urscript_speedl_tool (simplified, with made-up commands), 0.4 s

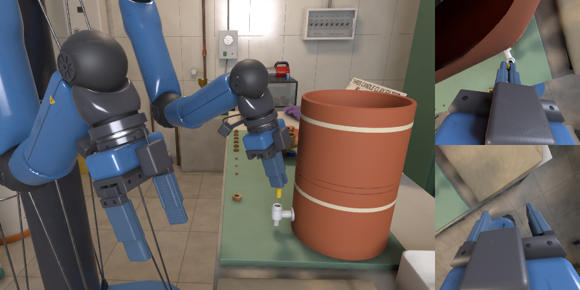R -78 234 329, 30 94 -17, -41 -3 -91, 75. L 128 283 578, 30 95 -2, -60 18 -78, 7. Base. Camera 1223, 0 33 94, 100 1 0

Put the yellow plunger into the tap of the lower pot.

right: speedl(in_tool([0.000, 0.000, 0.000, 0.00, 0.00, 0.00]), a=5)
right: rq_move(51)
left: speedl(in_tool([-0.001, 0.000, 0.004, 0.01, 0.00, -1.44]), a=5)
left: rq_move(255)
set_base([0.000, 0.000, 0.000])
